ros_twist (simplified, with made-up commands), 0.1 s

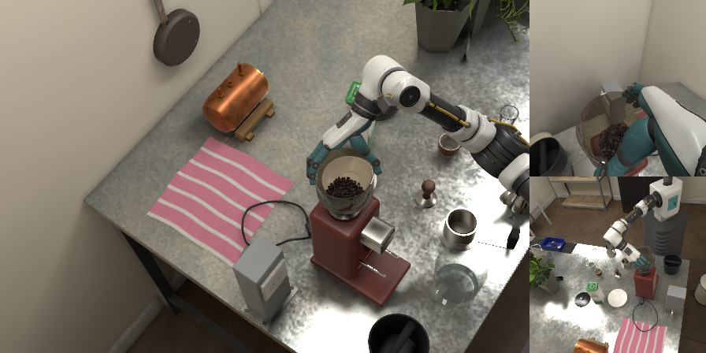R 438 -483 404, 0 58 -81, 100 0 0, 96, tips 16 -19 119, 21 117 115, 4 115 120, -13 113 118, -29 114 96. Camera 570 232 1629, 3 -52 -85, -99 13 -11

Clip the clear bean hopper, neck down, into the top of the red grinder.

twist: {linear: {x: 0.004, y: -0.002, z: -0.034}, angular: {x: 0.00, y: 0.00, z: 0.00}}
gripper: {position: 0.096}
thumb: {thumb_x: 0.000, thumb_y: 0.000, thumb_z: 0.000}
index: {index_x: 0.000, index_y: 0.000, index_z: 0.000}
middle: {middle_x: 0.000, middle_y: 0.000, middle_z: 0.000}
ring: {ring_x: 0.000, ring_y: 0.000, ring_z: 0.000}
little: {little_x: 0.000, little_y: 0.000, little_z: 0.000}
